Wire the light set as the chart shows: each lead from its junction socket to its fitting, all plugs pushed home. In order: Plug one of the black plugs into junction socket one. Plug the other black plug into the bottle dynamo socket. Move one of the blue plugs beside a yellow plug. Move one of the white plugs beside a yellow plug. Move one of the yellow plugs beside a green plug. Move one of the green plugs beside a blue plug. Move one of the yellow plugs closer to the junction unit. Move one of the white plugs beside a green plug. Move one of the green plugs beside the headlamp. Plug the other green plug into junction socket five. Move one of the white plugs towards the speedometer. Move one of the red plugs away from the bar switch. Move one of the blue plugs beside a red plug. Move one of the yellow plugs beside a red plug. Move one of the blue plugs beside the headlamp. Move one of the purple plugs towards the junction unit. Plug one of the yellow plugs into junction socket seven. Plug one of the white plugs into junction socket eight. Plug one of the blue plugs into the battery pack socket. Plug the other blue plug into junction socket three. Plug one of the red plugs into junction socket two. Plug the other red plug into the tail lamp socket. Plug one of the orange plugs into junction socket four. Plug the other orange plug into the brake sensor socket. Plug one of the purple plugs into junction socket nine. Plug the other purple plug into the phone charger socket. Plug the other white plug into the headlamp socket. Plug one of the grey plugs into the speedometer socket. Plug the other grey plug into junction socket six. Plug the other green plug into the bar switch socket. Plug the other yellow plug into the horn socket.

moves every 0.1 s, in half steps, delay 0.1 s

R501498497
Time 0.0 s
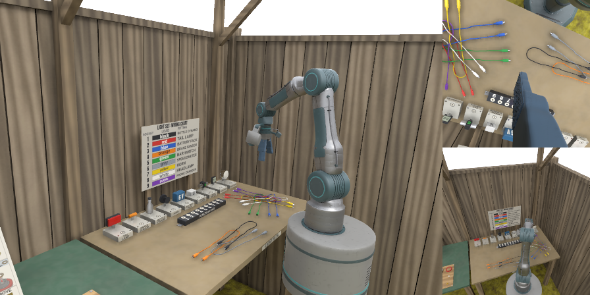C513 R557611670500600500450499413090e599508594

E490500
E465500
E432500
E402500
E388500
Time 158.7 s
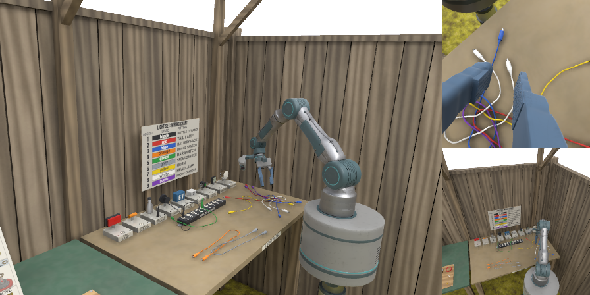C513 R568661709515584448402519503034e596546680

R508528480468482507500
R510526481468482508500
R508526482467482507500
R509526480467482508500
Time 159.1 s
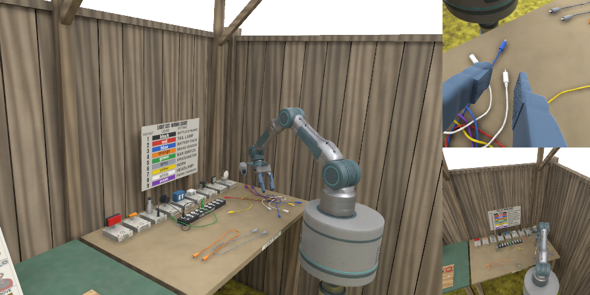C513 R570668706518571432402512486034e593559688

R508528481468482507500
R507526483467482508500
R507526484467482508500
R506526487470484507500
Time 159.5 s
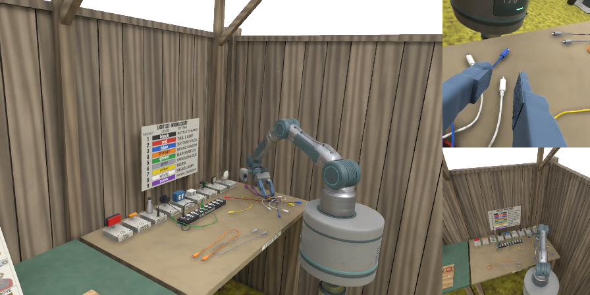C513 R571674703525554419404501471034e590575693

R505524493471484505500
R504518494478488504500
R502512496486492503500
R502504496494496502500
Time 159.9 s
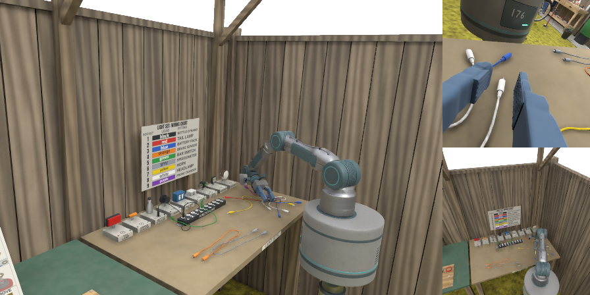C513 R572679702532538413408489462034e587591696

hold
hold
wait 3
R498496496
hold
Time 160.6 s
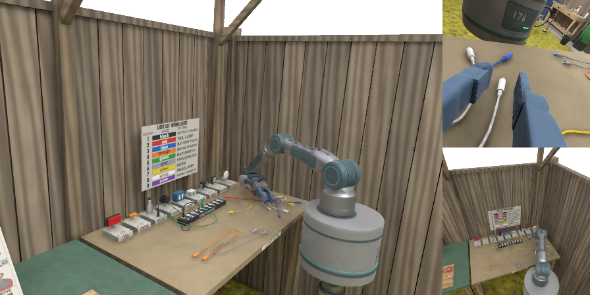C513 R572680701533535413409487460034e587594696

hold
R502498498
hold
R504500494500500502482
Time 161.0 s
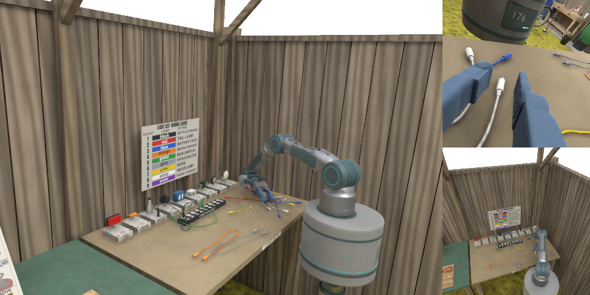C513 R572680701533535413409487460034e586594696

R512508486
R518516480500498500500
R520522478
R516524480
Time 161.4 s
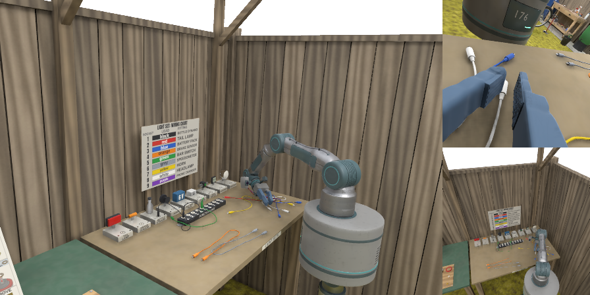C513 R574683699534535413409487460016e587593696

R510522486
R502518492
R500514496
R500508496
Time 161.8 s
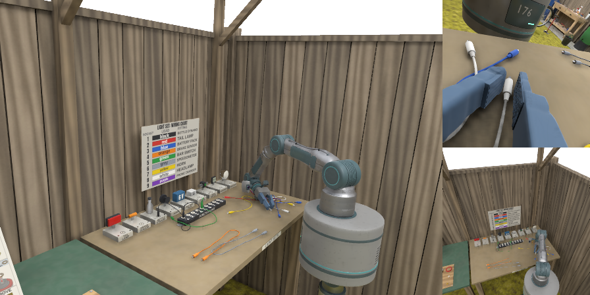C513 R576687697534535413409487460016e587595697

hold
R500504498500500502494
hold
hold
